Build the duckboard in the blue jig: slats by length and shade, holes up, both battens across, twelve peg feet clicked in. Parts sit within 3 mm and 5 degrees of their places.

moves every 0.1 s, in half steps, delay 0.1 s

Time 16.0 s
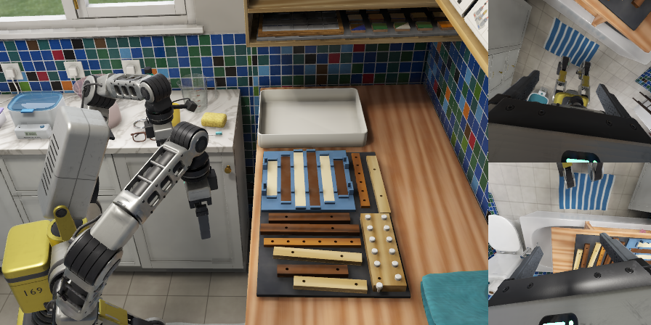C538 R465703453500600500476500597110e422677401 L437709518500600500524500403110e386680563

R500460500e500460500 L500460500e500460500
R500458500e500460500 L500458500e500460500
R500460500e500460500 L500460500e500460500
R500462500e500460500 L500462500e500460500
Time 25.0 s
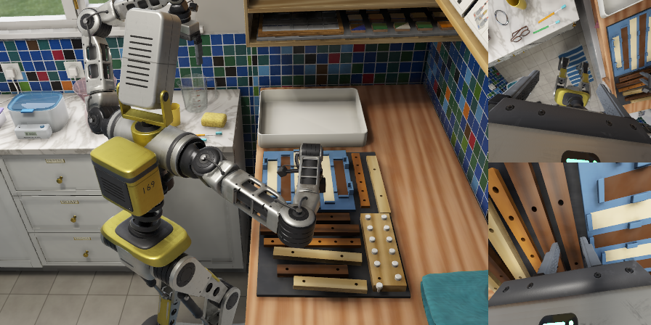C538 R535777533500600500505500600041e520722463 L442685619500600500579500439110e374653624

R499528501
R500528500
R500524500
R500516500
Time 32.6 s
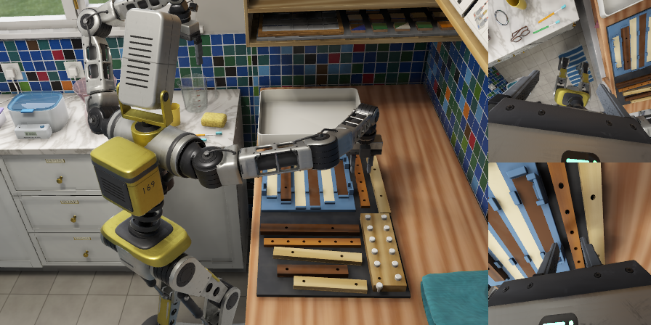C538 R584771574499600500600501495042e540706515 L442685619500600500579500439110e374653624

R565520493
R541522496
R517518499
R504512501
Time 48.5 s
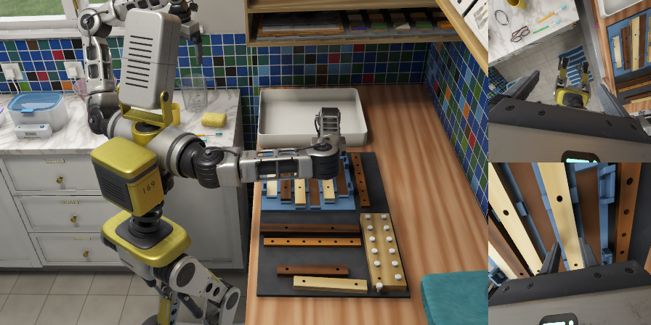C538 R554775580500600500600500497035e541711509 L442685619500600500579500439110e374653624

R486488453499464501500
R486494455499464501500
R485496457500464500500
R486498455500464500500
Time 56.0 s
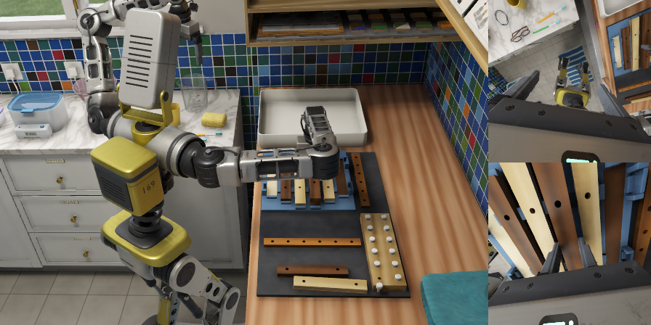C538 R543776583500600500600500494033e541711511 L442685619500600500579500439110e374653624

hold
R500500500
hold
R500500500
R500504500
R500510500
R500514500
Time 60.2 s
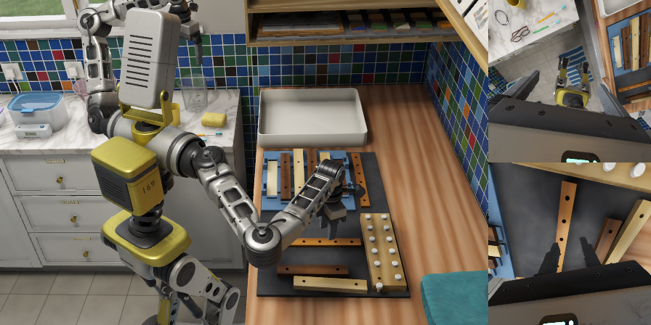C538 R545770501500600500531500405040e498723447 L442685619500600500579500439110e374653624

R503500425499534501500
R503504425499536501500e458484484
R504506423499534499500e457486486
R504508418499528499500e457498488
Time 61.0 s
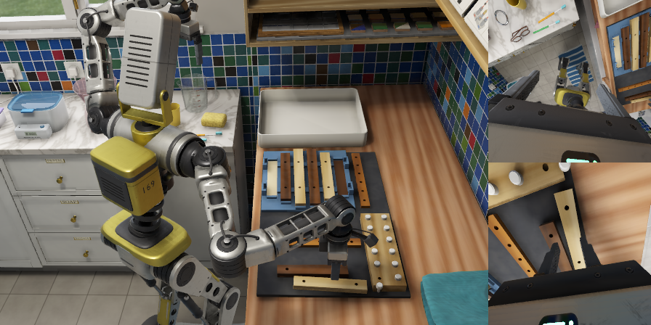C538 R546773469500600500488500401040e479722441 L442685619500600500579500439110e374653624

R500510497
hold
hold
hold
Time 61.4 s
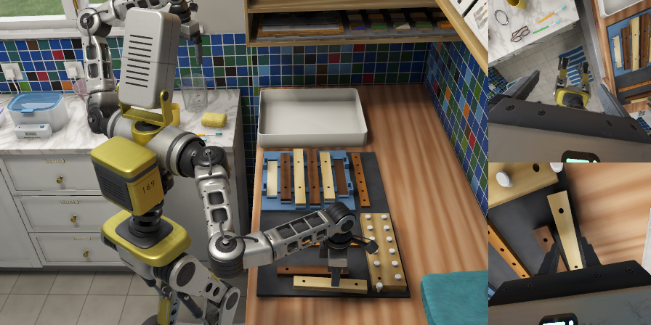C538 R546776467500600500488500401040e479723441 L442685619500600500579500439110e374653624

R500510503
R499522501
R500528500
R500530500
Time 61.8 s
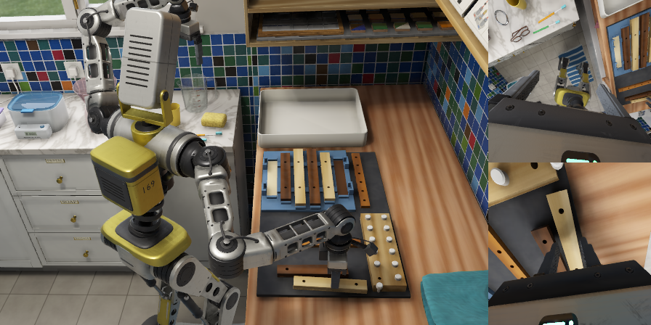C538 R546778467500600500488500401040e479723441 L442685619500600500579500439110e374653624

R500524500e497512500
R500516500
R500508500
hold
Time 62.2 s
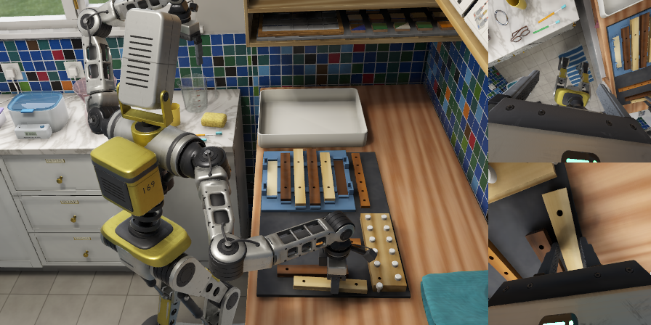C538 R546784467500600500488500401040e479725442 L442685619500600500579500439110e374653624

hold
R500500500500500500460
hold
hold
hold
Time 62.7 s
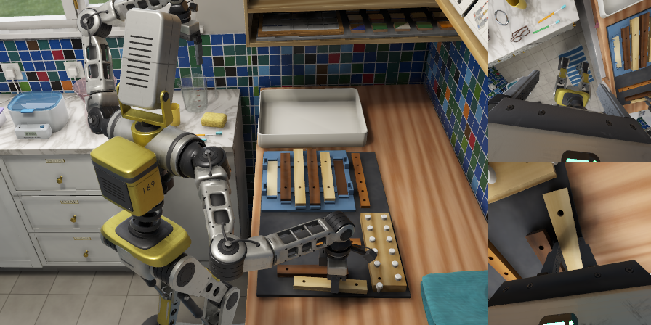C538 R546784467500600500488500401032e479725442 L442685619500600500579500439110e374653624

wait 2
R499474504
R497448513500498500500
R485442541500490500500e507490501
R476446569500478500500e516492503
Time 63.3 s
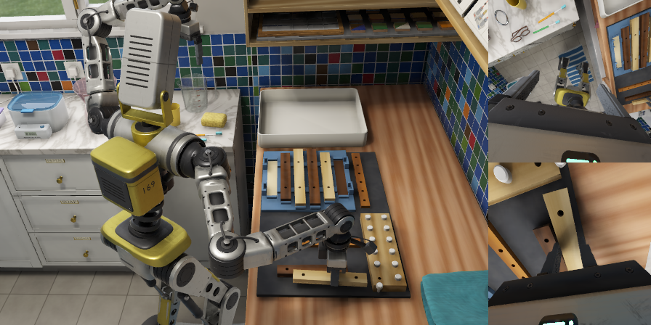C538 R545777470500600500490500401032e479723441 L442685619500600500579500439110e374653624

R475462582500470500500e523494504
R474480584501466501500e527498505
R474492584501464501500e533500508
R474498584500464500500e540500512
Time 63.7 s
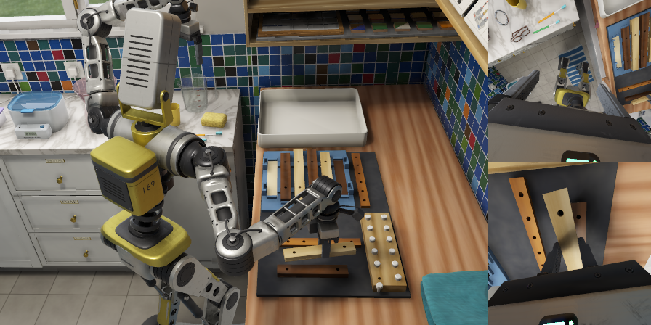C538 R539770488500600500513500401032e483722442 L442685619500600500579500439110e374653624

R472500585500464500500
R472500585501462501500
R471500584501462501500
R472500582500464500500e567498533
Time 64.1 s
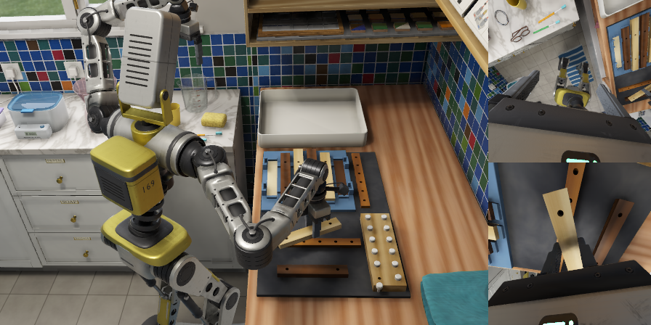C538 R534770507500600500541500409032e494720445 L442685619500600500579500439110e374652624

R474500584500464500500
R474498584501464501500
R472500585501464501500
R472500585501464501500
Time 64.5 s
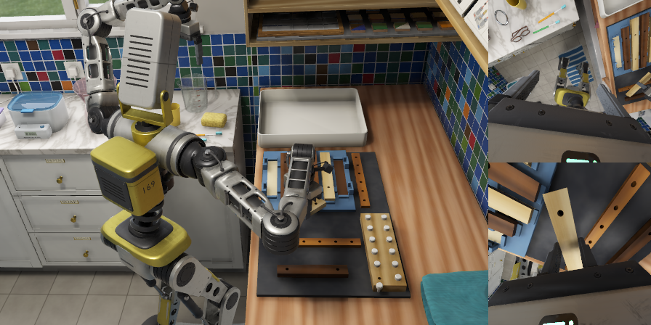C538 R528769526500600499565500424032e510719454 L442685619500600500579500439110e374653624

R474500584500462500500
R474500584500462500500
R472500585501464501500
R472500585501464501500
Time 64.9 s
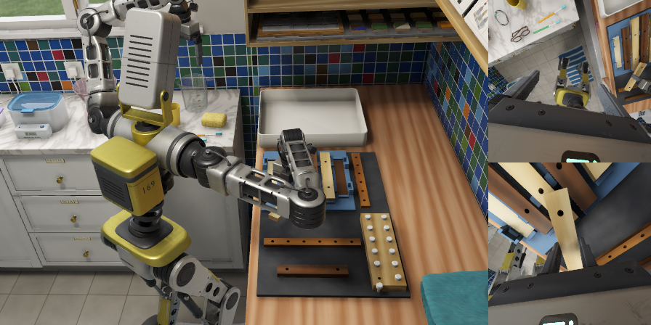C538 R522770545500600499584500446032e527715471 L442685619500600500579500439110e374653624

R474498584501464499500
R474498584501464499500e536482601
R472500585501464501500
R472500585501464501500
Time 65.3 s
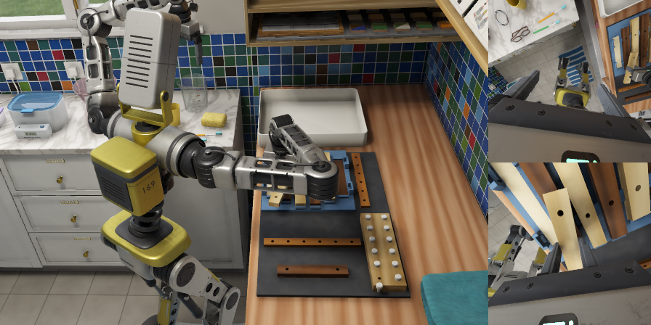C538 R516770564500600499596500471032e538712493 L442685619500600500579500439110e374653624

R470504588500468500500
R471508590500474500500
R476514572501484501500
R484518548503494500500
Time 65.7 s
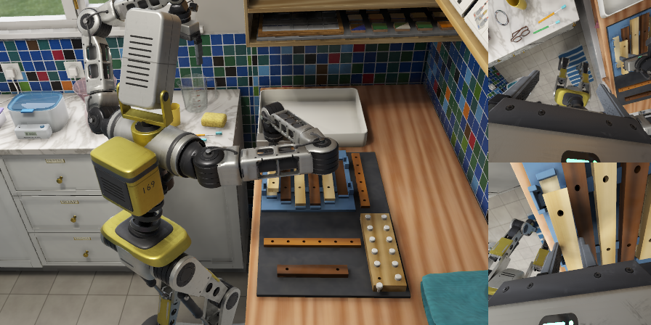C538 R510771583500600499600500493032e541710516 L442685620500600500579500439110e374653624

R493516523
R499510507
R501506499500500500500
R501502499
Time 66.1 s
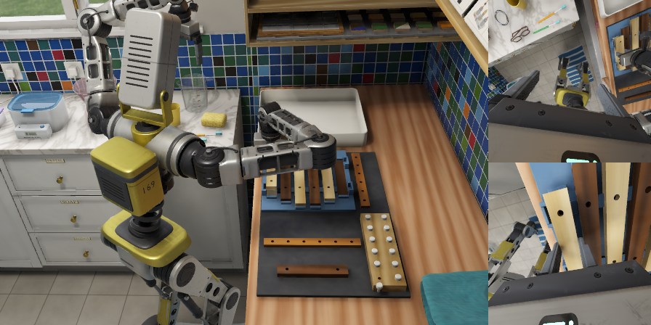C538 R508774588500600500600500495032e540712523 L442685619500600500579500439110e374653624

hold
hold
R500506500
R500514500
R499520499
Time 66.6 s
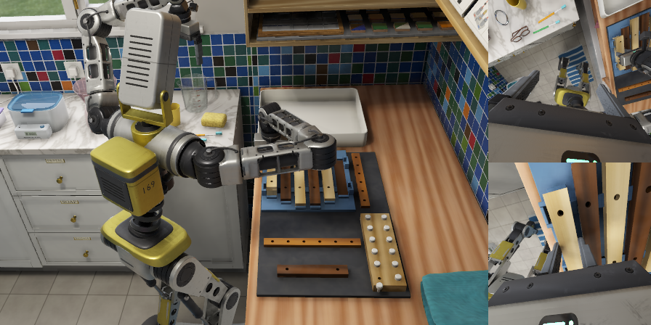C538 R508775588500600500600500495032e540712523 L442685619500600500579500439110e374653624

R500520500
R500518500
R500516500
R500514500
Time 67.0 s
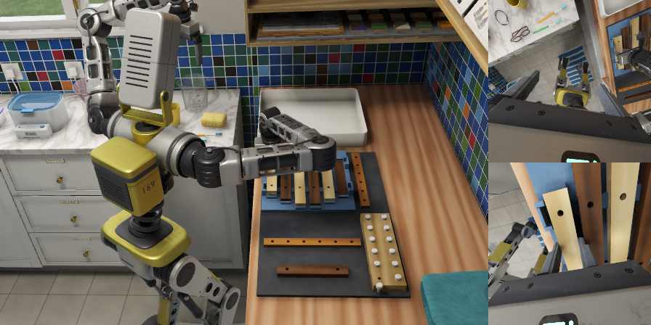C538 R508779588500600500600500495032e540714524 L442685619500600500579500439110e374653624

R500508500
R500504500
hold
hold
R500500500
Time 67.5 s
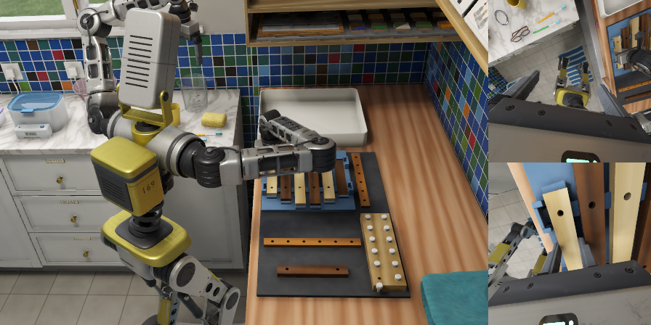C538 R508781588500600500600500495032e540715524 L442685619500600500579500439110e374653624

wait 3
R500500500500500500510
R500500500500500500503
R503492500
R503468500
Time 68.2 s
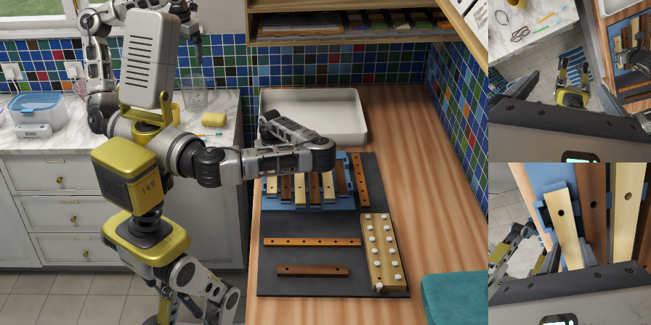C538 R508781587500600500600500495035e540715524 L442685619500600500579500439110e374653624

R505452486500502500500
R517458451500510500500
R527470425500518500506
R529484419500526500500
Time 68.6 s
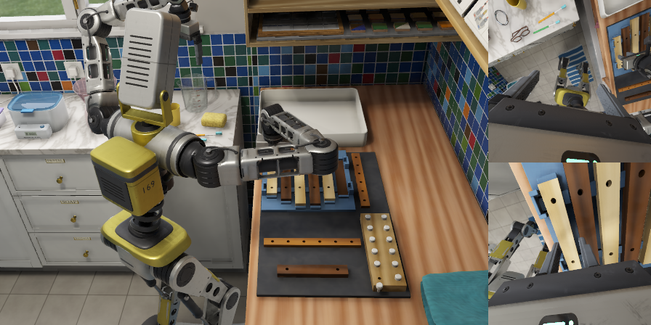C538 R511772580500600500599500489035e541712517 L442685620500600500579500439110e374653624

R528494423500534500500
R527498428497536500500
R526498429497536500500
R526500429500536500500
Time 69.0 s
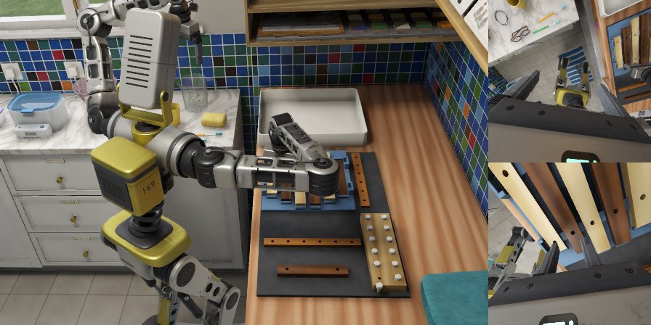C538 R517771563500600500594500465041e539713497 L442685619500600500579500439110e374653624

R524500428500536500500
R524500428500534500500
R524500428499534499500
R523500426497536500500
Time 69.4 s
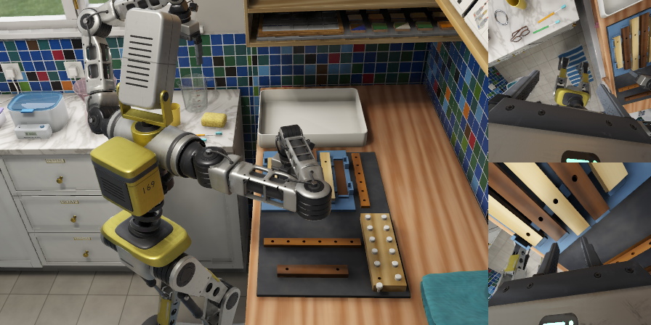C538 R522771547500600501581500441041e531714477 L442685619500600500579500439110e374653624

R520500427499536501500
R520500427500536500500e435514429
R518500425499536499500
R517502427499534499500
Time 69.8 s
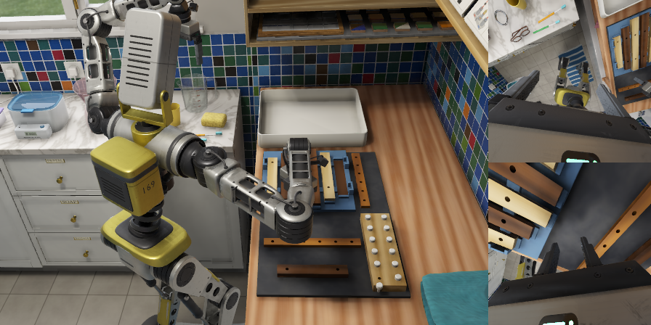C538 R527771531500600500561500421041e518716461 L442685619500600500579500439110e374653624

R515502425500534500500
R515500425500536500500
R513498426500536500500e430512464
R508500424500536500500e427514467
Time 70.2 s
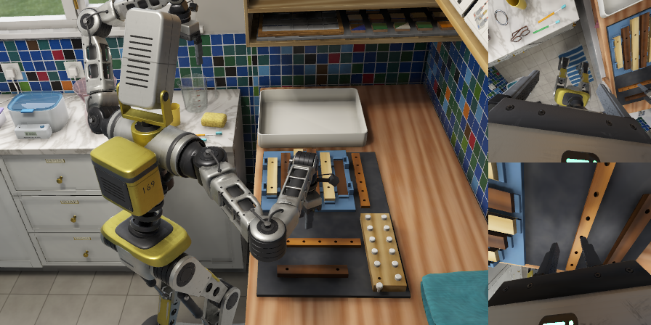C538 R530771514500600500537500407041e502718449 L442685619500600500579500439110e374653624

R507502423499536501500e432510474
R507500423497534500500
R507502423499534499500
R506506417499532499500
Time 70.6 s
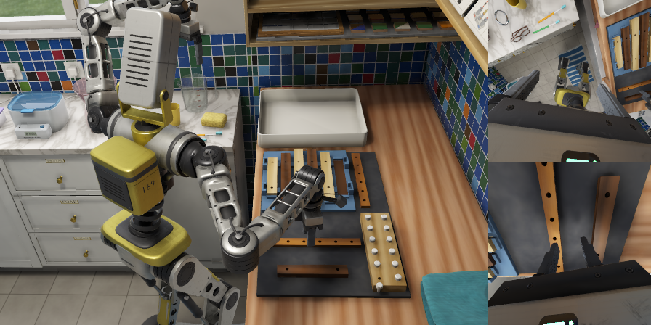C538 R531771497500600500510500401041e486721443 L442685619500600500579500439110e374652624

R507512420500524500500
R503520439500512500500e459508495
R502522462500504500500
R503516484
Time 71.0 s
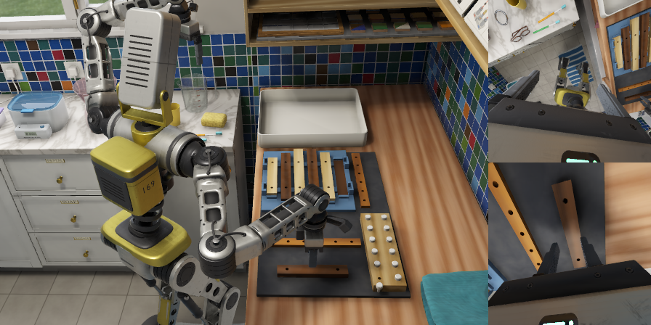C538 R532774481500600500495500400041e473721441 L442685619500600500579500439110e374653624

R501512496
hold
hold
hold
R500510503
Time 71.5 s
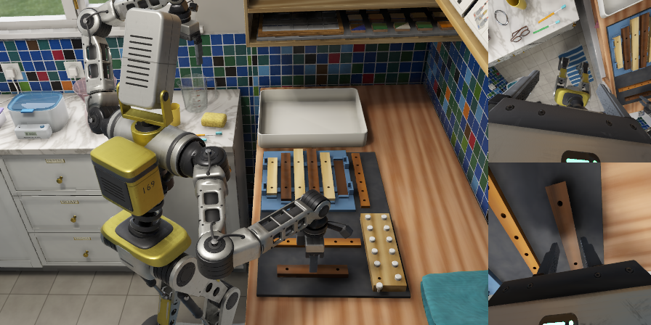C538 R532776480500600500495500400041e472722440 L442685619500600500579500439110e374653624

R500522503
R499528501
R499528501500502500500
R500522500
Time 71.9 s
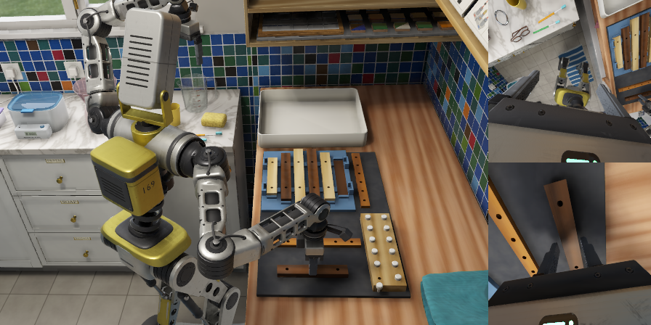C538 R532779480500600500495500400041e472722440 L442685619500600500579500439110e374653624

R500514500e501506501
R500508500e497510500
hold
hold
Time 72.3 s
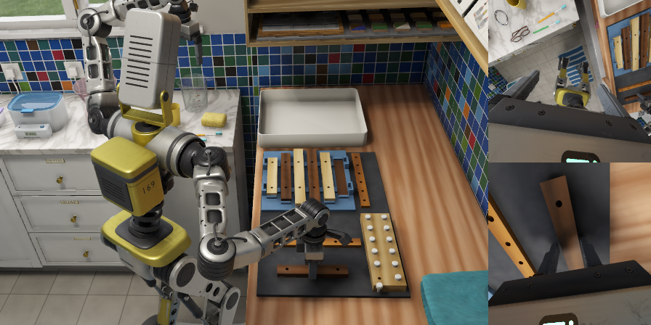C538 R532784481500600500494500400041e472723441 L442685619500600500579500439110e374653624

R500500500500500500460
hold
hold
hold
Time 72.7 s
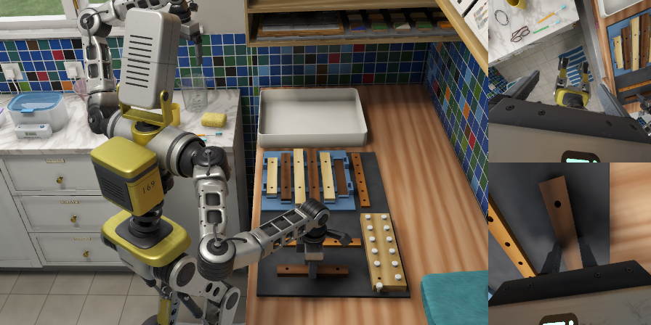C538 R532784481500600500494500400032e472724441 L442685619500600500579500439110e374653624

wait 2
R500476503
R502452510500498500500
R510444533500488500500
R520448558500478500500e561494509
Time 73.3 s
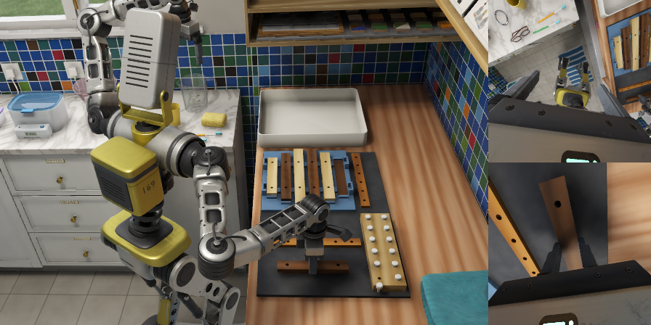C538 R532779482500600500495500400032e473722441 L442685619500600500579500439110e374653624

R523464571499470501500e577496515
R524480572500466500500e576498520
R523490571500466500500
R523494571500466500500
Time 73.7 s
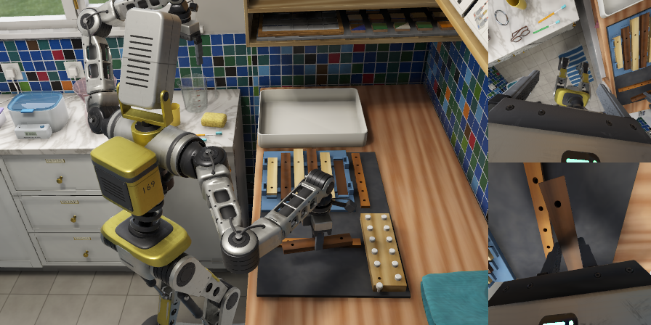C538 R537770496500600500516500401032e488721443 L442685619500600500579500439110e374653624

R523498571500464500500
R524500569501464499500
R524500569501466499500
R523498571500466500500e565496544
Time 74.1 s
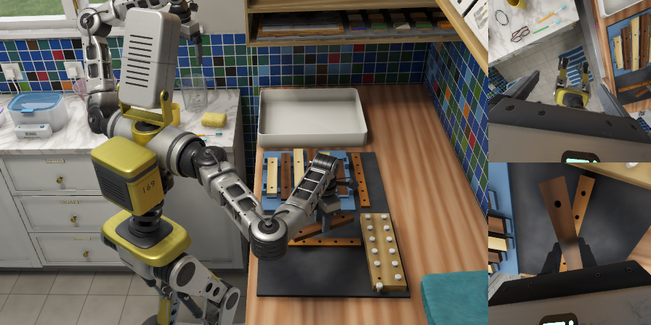C538 R543770512500600499543499409032e505718450 L442685619500600500579500439110e374653624

R524500572500466500500e564498551
R524500572500466500500
R523500571501466501500
R523500571503464500500
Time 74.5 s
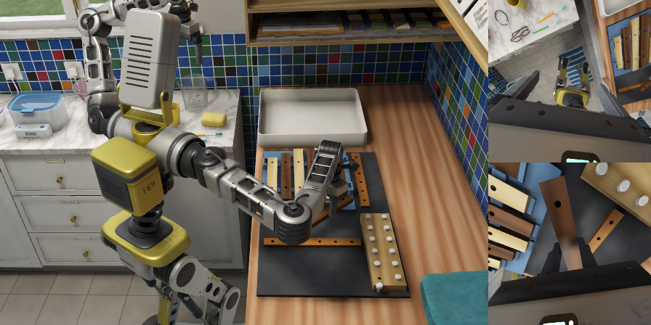C538 R548770527500600499565499424032e519717462 L442685619500600500579500439110e374653624

R524498569501464499500
R524498569500466500500
R523500571500466500500
R523500571501466499500
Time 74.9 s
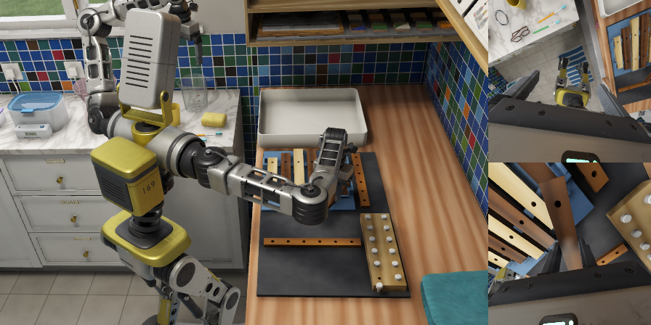C538 R553770543499600499583500444032e530715475 L442685619500600500579500439110e374653624

R523500571501466499500
R524500569500466500500e525490571
R524500569500464500500e523488571
R524500572501466499500
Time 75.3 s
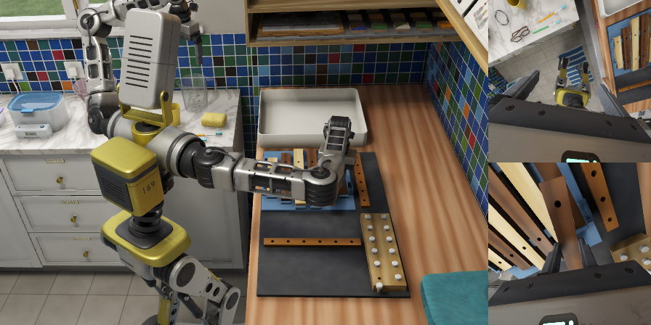C538 R559770559499600499595500468032e537713491 L442685619500600500579500439110e374653624

R526506576501470499500
R524508578500474500500
R521514564500484500500
R514518545501494499500
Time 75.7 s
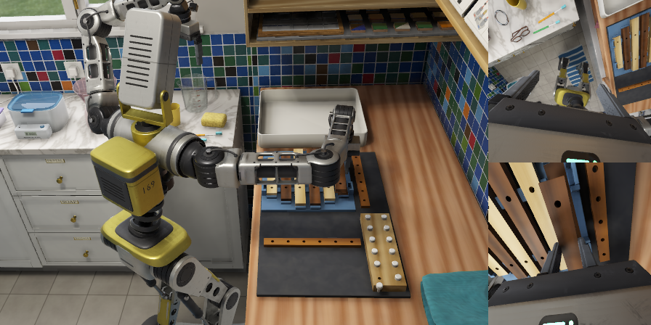C538 R564771576499600499600501492032e541712508 L442685619500600500579500439110e374653624

R508514521
R503508505
R500506500
hold
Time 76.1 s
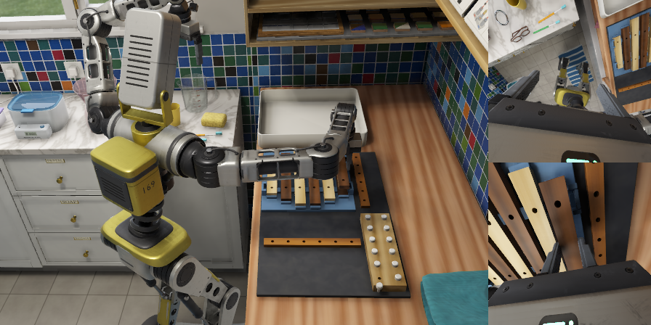C538 R567774582500600500600500494032e541713515 L442685619500600500579500439110e374653624

hold
hold
R499506499
R500514497
R500520497
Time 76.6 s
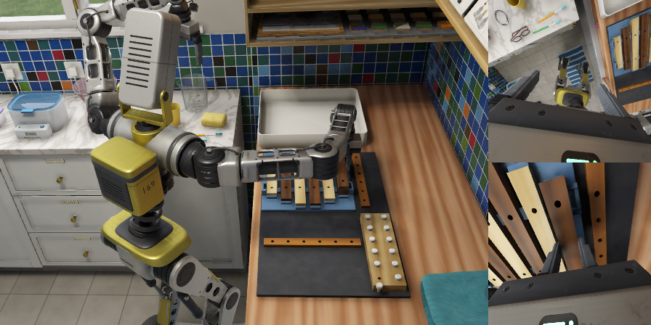C538 R566775582500600500600500494032e541714514 L442685619500600500579500439110e374653624

R499520499
R499518499
R500516500
R500514500
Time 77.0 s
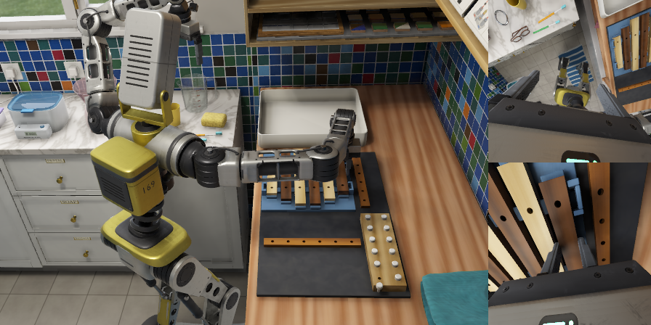C538 R566779581500600500600500494032e541715514 L442685619500600500579500439110e374653624

R500510500
hold
hold
hold
R500504500500500500510
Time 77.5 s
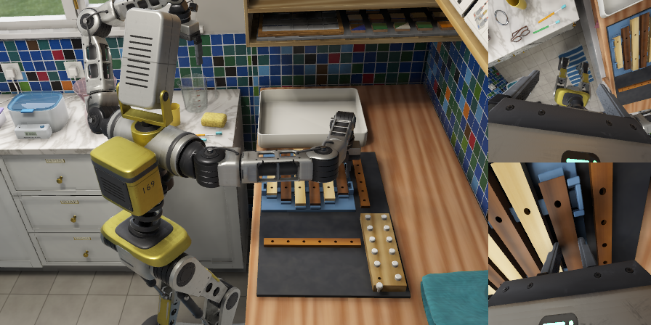C538 R566781581500600500600500494032e541716515 L442685619500600500579500439110e374653624

R500504500500500500503
R500494500
R497474500
R513460501
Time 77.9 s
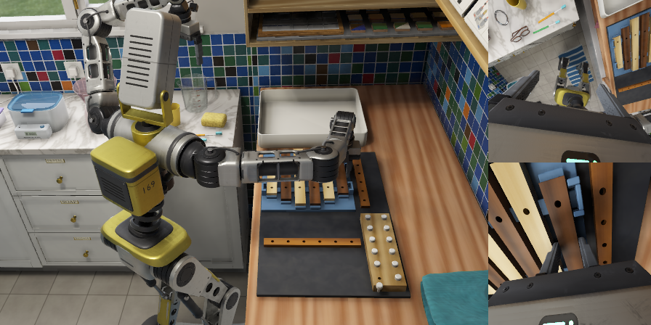C538 R566781581500600500600500495035e541716515 L442685619500600500579500439110e374653624

R538462499
R558474498
R568492499
R558508498
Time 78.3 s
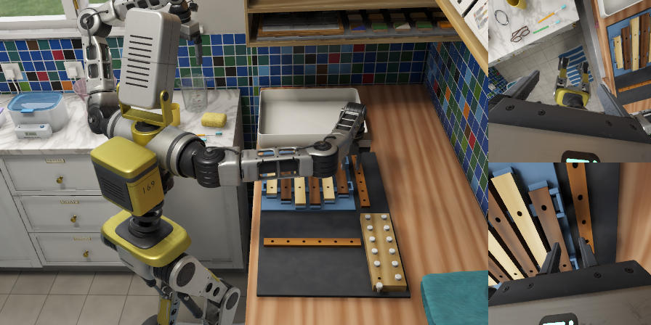C538 R576773581500600500600500494035e541714517 L442685619500600500579500439110e374653624

R538520499
R520522499
R506518500
R501510501
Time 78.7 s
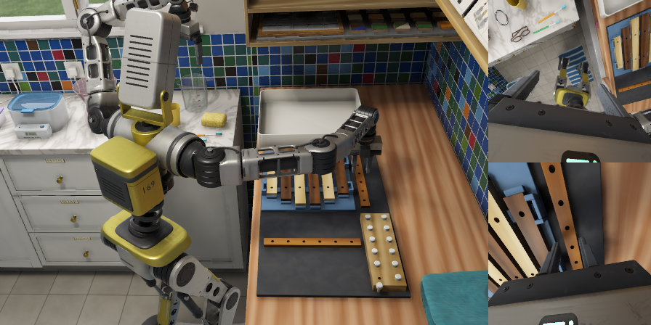C538 R583777581499600500600501495035e540716523 L442685619500600500579500439110e374653624

hold
hold
hold
R500510497
R500520497
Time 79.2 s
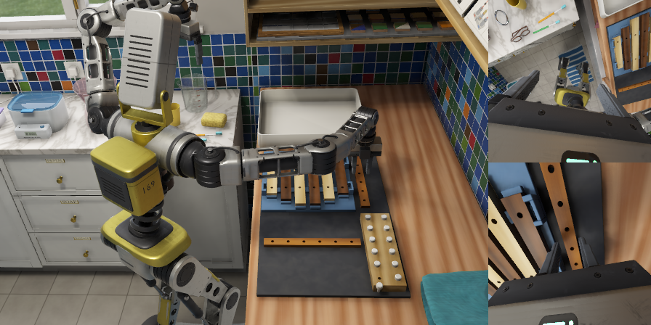C538 R583778581500600500600500494035e540716523 L442685619500600500579500439110e374653624

R501524499
R500524500
R500520500
R500514500
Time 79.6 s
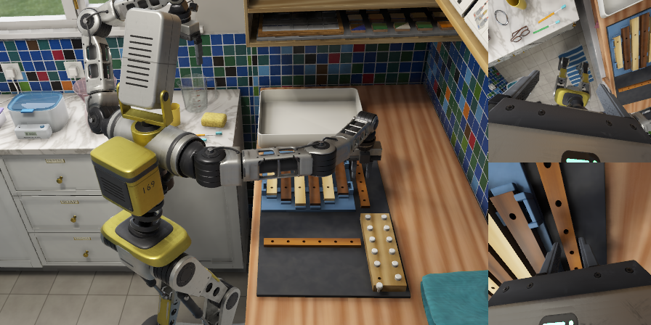C538 R583783580500600500600500494035e540718523 L442685619500600500579500439110e374653624

R500508500
hold
hold
R500500500500500500465
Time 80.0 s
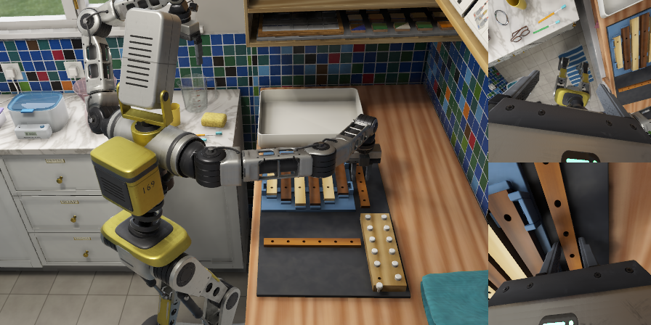C538 R583785580500600500600500494035e540719523 L442685619500600500579500439110e374653624

hold
hold
hold
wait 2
R500476500
